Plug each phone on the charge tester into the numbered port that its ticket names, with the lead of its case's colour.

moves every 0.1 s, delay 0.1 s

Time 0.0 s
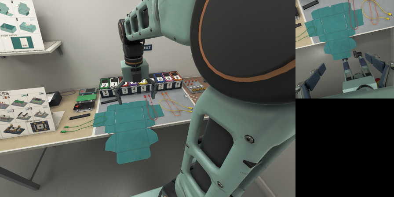C540 R488591351500600500597500525138e523505272

hold
B504502499
B515506497
B529512495
B542517493
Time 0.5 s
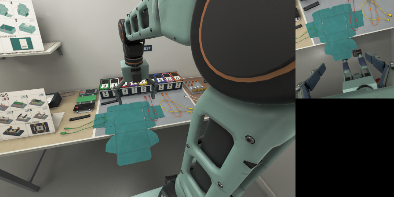C540 R488591352500600500597500525138e523505272

B550521491
B552522491
B551521491
B545518492
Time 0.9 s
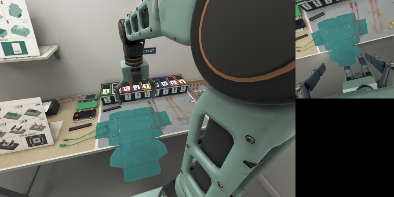C540 R488592351500600500597500525138e525505270

B534514494
B520508496
hold
hold
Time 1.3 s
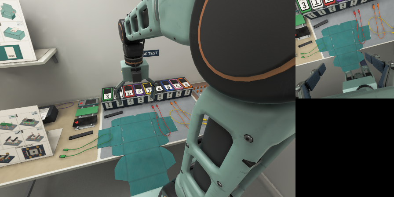C541 R488592351500600500597500525138e523505272

hold
hold
hold
hold
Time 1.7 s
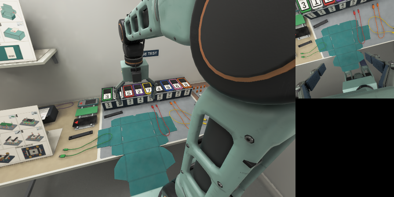C540 R488592351500600500597500525138e523505272

R493503498500498500460
R484507496500494500460
R471513493500489500460
R459518490500485500460
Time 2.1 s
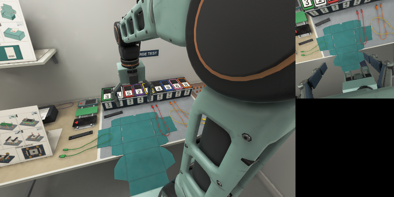C540 R483594350500600500595500531125e522505273

R450522487500482500460
R446523486500480500460
R446523486500480501460
R446523486500480501460
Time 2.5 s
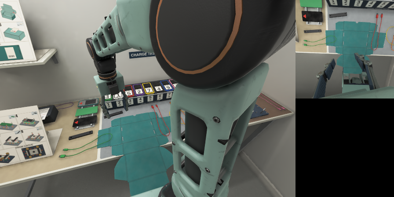C540 R461603344501600500583499556068e515506279

R445523486500480501466
R445524486500480501500
R446524486500480501500
R446524487500479501500
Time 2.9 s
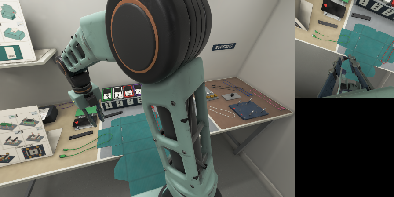C540 R437614338501600500562500578027e504511288

R445524486500479501500
R445524486500480501500
R445523486500480501500
R446523487500480501500
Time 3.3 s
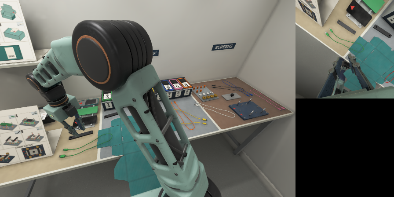C540 R413624332501600499535500594027e488519296

R446524487501480501500
R447525487501481502500
R451530488500482502500
R459535491500485501500
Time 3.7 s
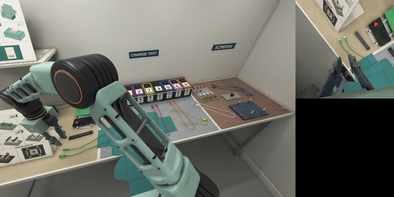C540 R390635326501600500506500600027e471534300

R472540495500490501500
R485542497500494501500
R495535500
R499523501
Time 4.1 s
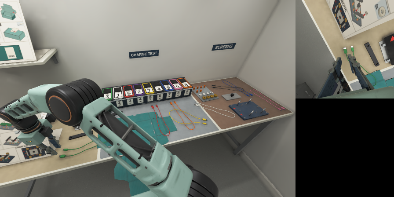C540 R380653323501600499492501600027e458549302

R500511501
hold
hold
hold
hold
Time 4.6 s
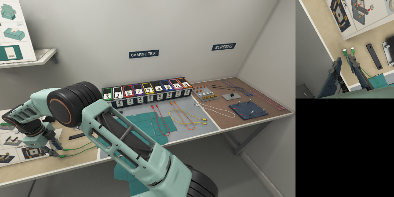C540 R379657323500600500492500600027e457552303

hold
R501506501
R501513501501501500500
R500523502501502500500
R499528502500502501500
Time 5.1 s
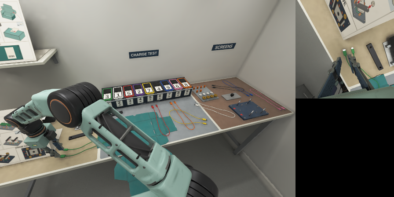C540 R380660324500600500493500600027e456553303

R499525502
R500516501
R500508500
hold
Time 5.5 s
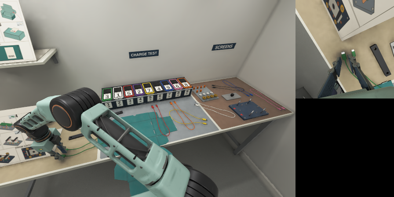C540 R379669324500600500495500600027e454558304

hold
hold
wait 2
R499502500
R499504500
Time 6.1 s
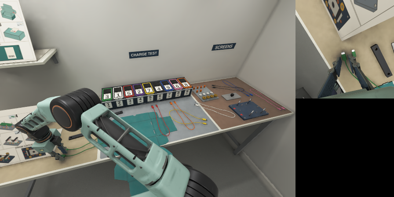C540 R379670324500600500495500600027e454558304

R500505500
R500500500
hold
hold
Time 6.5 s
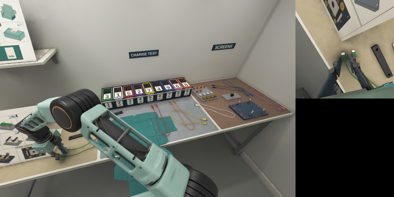C540 R379671324500600500495500600027e454559304

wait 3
R500501500500501499472
hold
hold
R500501500
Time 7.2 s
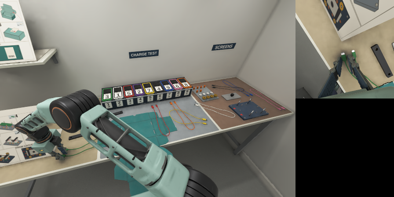C540 R379671324501600500495500600017e454559304

hold
hold
hold
hold
R500492500
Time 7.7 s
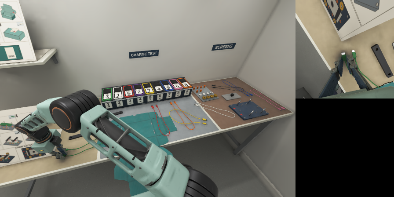C540 R379671324500600500495500600014e453559304

R500481500
R500464500
R502453501
R509447505499503500500
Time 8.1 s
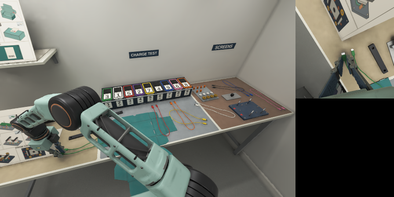C540 R379663324500600500495500600014e456555303

R518448510499507500500
R532461519500512499500
R544476525500516499500
R552489529500519499500
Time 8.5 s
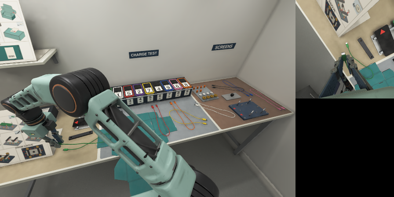C540 R387642329500600500506500600014e465541303

R555496529500520499500
R555499529500520499500
R556499530500520499500
R556499530499520500500
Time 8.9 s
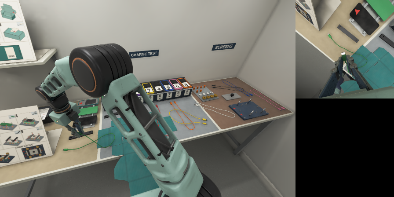C540 R411639342500600500535500594014e480529304

R556500530500520500500
R556500531500520499500
R555500531500520499500
R555500531500520499500
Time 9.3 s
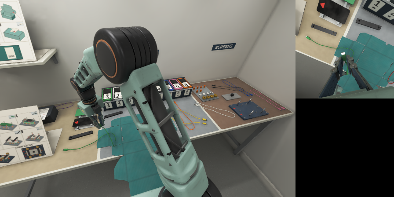C540 R432639353500600500558500581014e491523306

R555500531500520499500
R555500532500520499500
R555500531500520499500
R554500531500520500500
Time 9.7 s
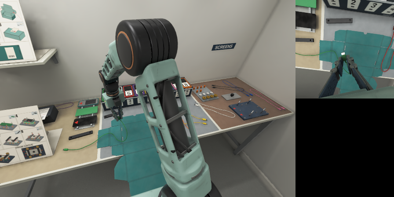C540 R459639369500600500582500557014e500520308

R554500531501520500500
R554500531501520499500
R554500531500520499500
R554500531500520500500
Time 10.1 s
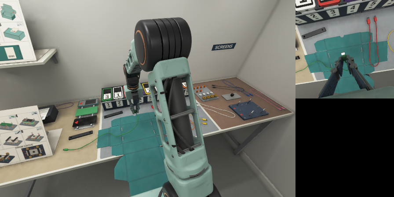C540 R483639382500600500596500529014e507521313

R554500531501520500500
R555500531501520499500
R554500531501520499500
R554501531500520499500
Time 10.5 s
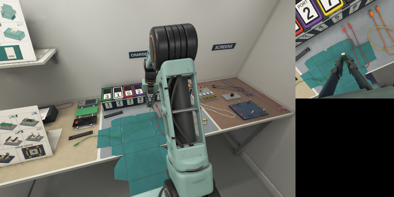C540 R503639394500600500600500503014e514525320

R553502530500519500500
R544506526501516500500
R532511519501512500500
R510516510501504499500
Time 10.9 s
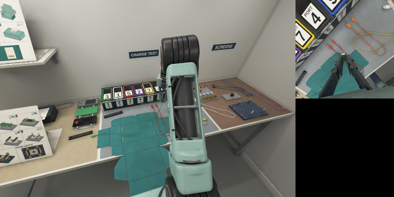C540 R529640409500600499596500471014e521533330

R488518503501497499500
R464513499500491499500
R447507500500486500500
R439504500500483500500
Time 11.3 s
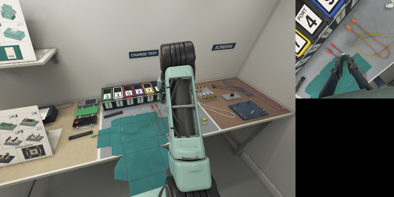C540 R525647411500600500596499473014e519537333

R437503499500483500500
R436504499500483501500
R436505500500483501500
R436506501500483501500
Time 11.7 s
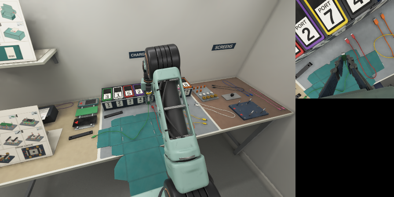C540 R498648411501600500600499498014e509539333

R440509503500484500500
R452517506500487501500
R467524509501492501500
R483524510501496501500
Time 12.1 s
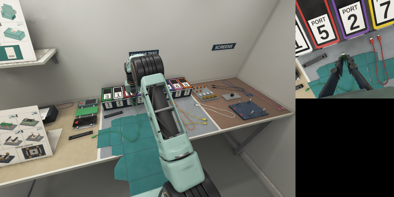C540 R473653412501600499598499521014e498548336

R493519509
R499511505
hold
R501499500
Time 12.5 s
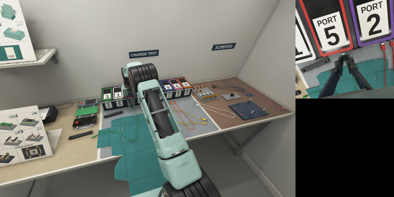C540 R468661415500600500597500525014e496556340

hold
hold
hold
R497499504
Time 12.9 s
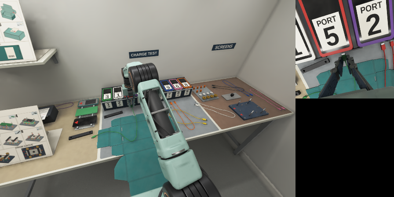C540 R468661416500600500597500525014e496556340

R494499507
R495500506
R498501504
R499500505
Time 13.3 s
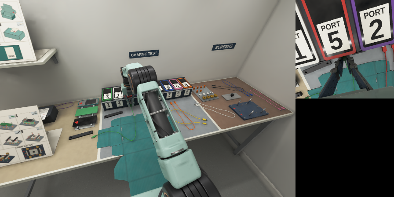C540 R466661418500600500597500525014e495559341

R498500507
R498500508
R498500510500500500500
R497500512
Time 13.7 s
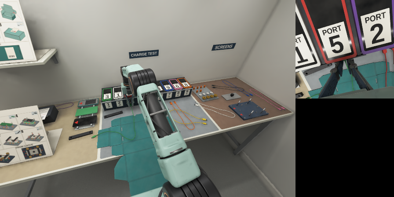C540 R466661420500600499597500525014e495562343

R497500514
hold
R498500510
hold
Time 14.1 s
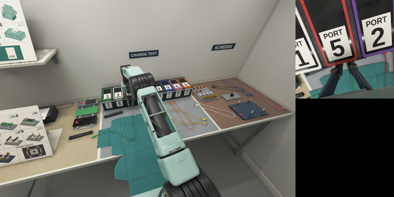C540 R465661422501600497597500525014e494568345

hold
R499500505
R500500500503500501513
hold
R500499500501500500500
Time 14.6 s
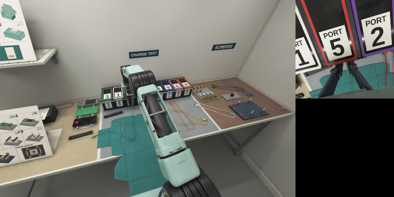C540 R465661421500600499597500525016e495564343

R500500499
R500499499
R502492500
R506486501
